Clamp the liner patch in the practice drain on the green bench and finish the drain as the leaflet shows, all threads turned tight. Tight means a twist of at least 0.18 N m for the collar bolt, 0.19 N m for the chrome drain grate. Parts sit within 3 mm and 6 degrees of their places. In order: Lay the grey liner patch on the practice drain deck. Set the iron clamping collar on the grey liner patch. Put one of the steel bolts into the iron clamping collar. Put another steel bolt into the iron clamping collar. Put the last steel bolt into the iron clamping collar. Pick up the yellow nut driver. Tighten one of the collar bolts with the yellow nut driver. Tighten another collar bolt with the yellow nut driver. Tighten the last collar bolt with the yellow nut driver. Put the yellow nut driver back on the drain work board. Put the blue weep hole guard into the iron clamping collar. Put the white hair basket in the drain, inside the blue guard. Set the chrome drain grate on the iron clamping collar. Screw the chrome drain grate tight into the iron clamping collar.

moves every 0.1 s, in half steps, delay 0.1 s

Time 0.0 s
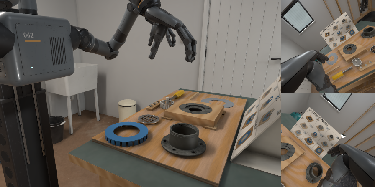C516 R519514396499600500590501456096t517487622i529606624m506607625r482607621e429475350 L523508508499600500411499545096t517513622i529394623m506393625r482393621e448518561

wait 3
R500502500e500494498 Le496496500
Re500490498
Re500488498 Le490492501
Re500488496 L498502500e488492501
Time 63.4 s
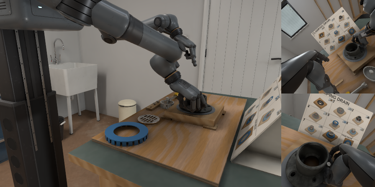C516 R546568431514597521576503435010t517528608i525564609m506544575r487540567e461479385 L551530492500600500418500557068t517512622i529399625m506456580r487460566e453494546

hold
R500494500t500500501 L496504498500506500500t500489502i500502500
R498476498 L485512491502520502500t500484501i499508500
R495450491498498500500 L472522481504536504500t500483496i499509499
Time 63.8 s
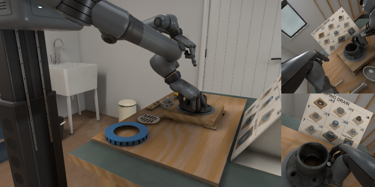C516 R546568431514597521576503435010t517528608i525564609m506544575r487540567e461479384 L550530492500600500418500558065t517511622i528400625m506456575r487460566e453493546

R484422478498496500500t500501499 L460530472503552506500t500487491i499507499
R470410459496494502500e499454403 L453536468503562508500t500487485i499507493
R454418437494490501500 L447538463503566510500t500489488i499510486
R443434422494488503500 L445542463503568510500t500489493i499511485
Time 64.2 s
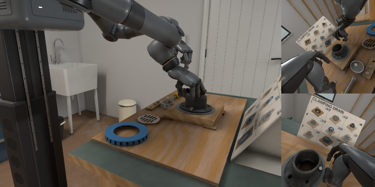C516 R542554427514597519577501437009t517528608i525564609m506544575r487540567e462472370 L543537487496600503443495582039t517490615i527412624m506456575r487460566e455490548

R434454410493486505500 L447542463503568510500t500490498i499510490
R428470405491484505500 L447542465503568512500t500489499i499510496
R427478403491484505500 L447540465501568514500t500493500i499510499e541512474
R425480401491484505500 L447542465499568516500t501500500i499505500
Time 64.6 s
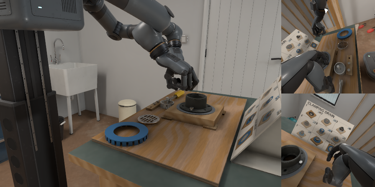C516 R527542406510598514584499446009t517529607i525564609m506544575r487540567e451459342 L529547478490599509497490599016t517475608i526428609m506456575r487460566e465490544

R427480403491484505500 L449542465499566514500t500503500i499505500
R427478403491484505500 L451546467499564514500t500502500i500504500
R427478403491482505500 L455556470499558514500t500499500
R427478403491482505500 L462564472499548512500t500496500
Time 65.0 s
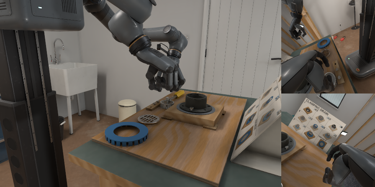C516 R511538385506599509590499456009t517529607i525564609m506544575r487540567e434449325 L518557471484598514545494589013t517476608i526435609m506456575r487460566e473494536

R425478403491484505500 L472566479499536508500t500499499i500502499
R428480407493486505500 L481558486499524506500t500497499i499504498m500500498r500500499
R434480414493486505500 L489544493500514504500t500498500i500500501m500500501r500500501
R441482422494486503500 L494530495500508502500t500498500i500502500m500500499r500499500
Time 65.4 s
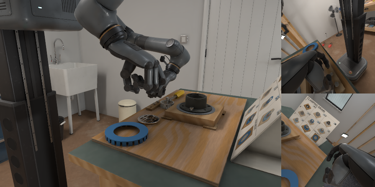C516 R497534366503600504594499466009t517529607i525564609m506544575r487540567e417441318 L513569467482597518564498577010t517473607i525437608m506456574r487460566e476498529

R450484433494488503500 Li500498501m500500501r500500501
R462490450496492504500
R480494474
hold
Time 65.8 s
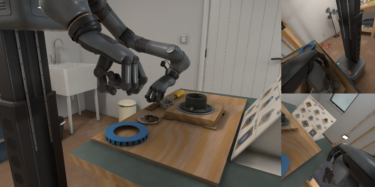C516 R486530352500600500597500474009t517529607i525564609m506544575r487540567e399434316 L512573467482597518567499574008t518471607i525437609m506456574r487460567e477499526

hold
hold
hold
L498500500
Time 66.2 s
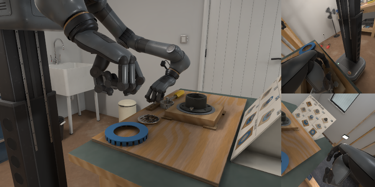C516 R486530351500600500597500475009t517529607i525564609m506544575r487540567e398434316 L512573467482597518567499574008t518471607i525436609m506456575r487460567e477499527

hold
hold
hold
L500510502
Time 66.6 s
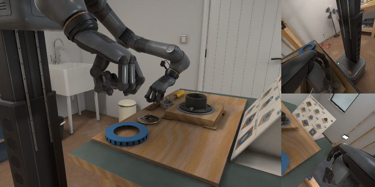C516 R486530351500600500597500475009t517529607i525564609m506544575r487540567e398434316 L512573467482597518567499574008t518471607i525436609m506456575r487460567e477499527

L498520502
L498524502
L498520500
L498518502t499501501
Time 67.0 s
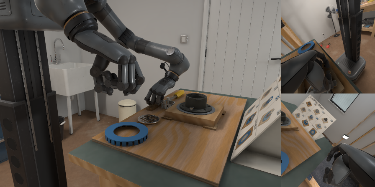C516 R486530351500600500597500475009t517529607i525564609m506544575r487540567e398434316 L512577467482597518567498574008t517471607i525436609m506456575r487460567e476500525

Lt500501501
hold
hold
Lt500502502
hold
